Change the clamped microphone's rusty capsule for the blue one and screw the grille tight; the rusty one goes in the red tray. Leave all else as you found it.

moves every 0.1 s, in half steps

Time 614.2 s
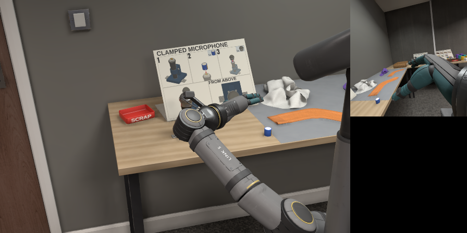C524 R539603504530540587590458488081t513490603i518589604m503590605e553638421

R501500501
R501496501
R501488501e500488500
R503474503e500476500
R503462503e500460500
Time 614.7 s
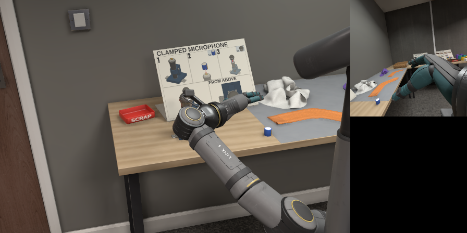C524 R539601504530540587590458488081t513490603i518589604m503590605e553636421

R501450501e500452503
R501442501e500448506
R500444503e499450504
R502444504e499448504
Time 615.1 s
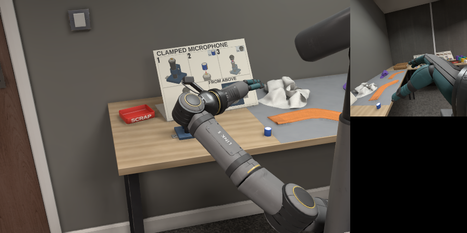C524 R539591503530540587590458488081t513490603i518589604m503590605e553627422

R502446504e499448501
R503446503e500448500
R503446503e500448500
R501450501e501450499
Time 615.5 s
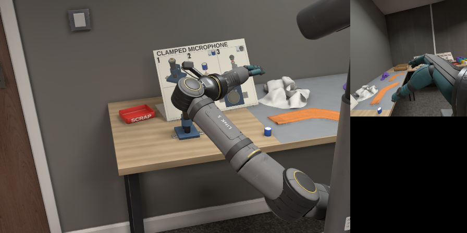C524 R539582504530540587590458488081t513490603i518589604m503590605e553618422

R501450501e500450500
R501452501e500452500
R503454503e500452500
R503452503e500454500
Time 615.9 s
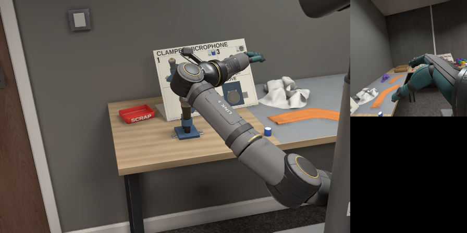C524 R539573504530540587590458488081t513490603i518589604m503590605e553609422

R503452503e500452500
R501452501e499452501
R500454503e500454500
R500452503e499454501
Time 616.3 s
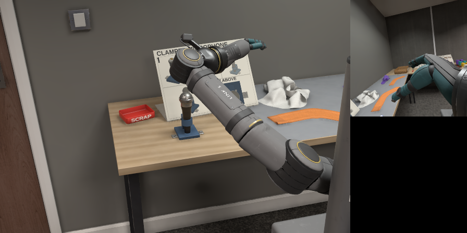C524 R539565503530540587590458488081t513490603i518589604m503590605e553601422

R503452503e499454499
R503454503e500452497
R503460503e500454494
R501470501e500464494
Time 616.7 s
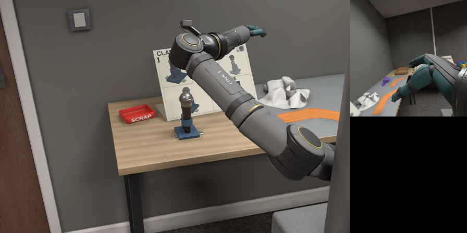C524 R539557504530540587590458488081t513490603i518589604m503590605e553593422

hold
R501494501
hold
hold
hold
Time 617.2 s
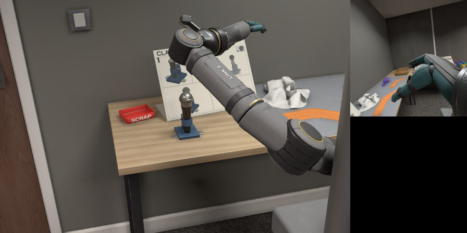C524 R539555504530540587590458488081t513490603i518589604m503590605e553590421

R503498503
Re489514503
Re483526507
hold
hold
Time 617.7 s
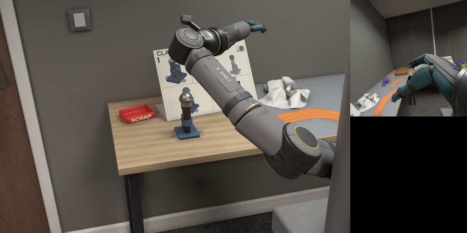C524 R539555504530540587590458488081t513490603i518589604m503590605e551593422

hold
hold
B503502500
B510506500
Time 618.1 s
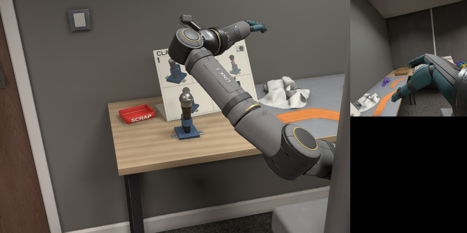C524 R539555504530540587590458488081t513490603i518589604m503590605e551594422

B520513500
B529519500
B538525500
B545530501
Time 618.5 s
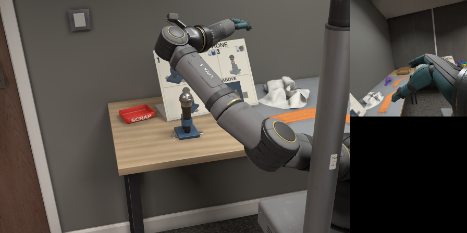C524 R529555513530540587590458488081t513490603i518589604m503590605e541594432

B551534501
B554536500
B556537500
B556536500
